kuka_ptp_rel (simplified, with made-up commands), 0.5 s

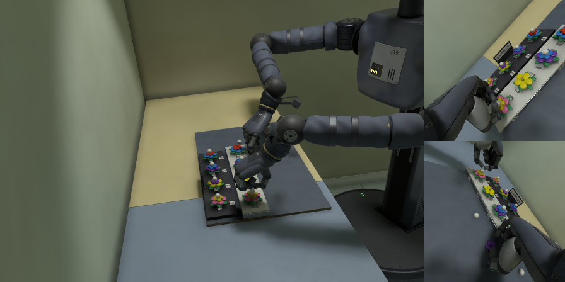R joints 84 41 -101 111 -134 59 -113, 542 -100 29, 0 0 -100, 95 30 0, 16, tips 17 25 106, 17 69 108, 7 43 74, -10 40 66, -21 39 60. L joints 79 29 -82 68 76 -52 7, 697 120 66, 0 0 -100, -84 55 0, 0, tips 18 -35 106, 19 -54 108, 7 -43 74, -10 -40 66, -21 -39 60. Torso joints 561. Camera 1059 810 667, -31 -82 -49, -91 40 -9

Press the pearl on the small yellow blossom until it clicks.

R: GRIP(16.4)
L: PTP_REL {A1 -0.52, A2 -0.13, A3 -0.02, A4 -0.28, A5 -0.25, A6 0.46, A7 -0.14}
L: SET_thumb({thumb_x 0.2, thumb_y -4.5, thumb_z 0.1})
L: SET_index({index_x 0.1, index_y 0.9, index_z -0.5})
